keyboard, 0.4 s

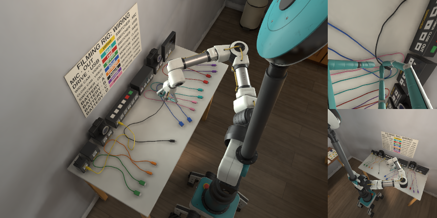R -1 1295 913, -26 93 27, -65 -37 67, 15, tips 0 -29 167, 6 3 199, -6 1 199. Base. Camera 1367, 0 85 53, 100 0 0

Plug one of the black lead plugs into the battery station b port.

> a20 f14 w30 q9 z14
